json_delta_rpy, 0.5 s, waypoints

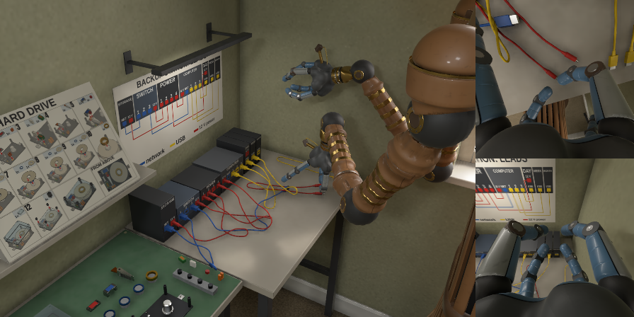R 692 -377 399, 95 0 -32, -23 -70 -67, 43, tips 0 -31 179, 31 0 179, 0 31 179, -31 0 179. L 501 -295 40, 8 -7 -99, 43 -90 10, 22, tips 0 21 163, 146 0 158, 0 -20 163, -146 0 158. Base. Camera -12 1165 1011, 45 -74 -49, -85 -52 0

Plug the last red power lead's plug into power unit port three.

{"right": {"position": {"x": 0.0, "y": -0.1, "z": 0.1}, "thumb": {"thumb_x": 0.0, "thumb_y": 0.6, "thumb_z": 0.0}, "middle": {"middle_x": 0.0, "middle_y": 0.1, "middle_z": 0.0}, "ring": {"ring_x": -0.1, "ring_y": 0.0, "ring_z": 0.0}}, "left": {"position": {"x": 3.2, "y": 2.9, "z": -41.9}, "rotation": {"roll": 5.7, "pitch": 1.0, "yaw": 0.4}, "thumb": {"thumb_x": 0.0, "thumb_y": 0.5, "thumb_z": 0.4}, "index": {"index_x": -0.3, "index_y": 0.0, "index_z": -0.2}, "middle": {"middle_x": 0.0, "middle_y": -0.3, "middle_z": 0.2}, "ring": {"ring_x": -0.8, "ring_y": 0.0, "ring_z": -0.5}}}
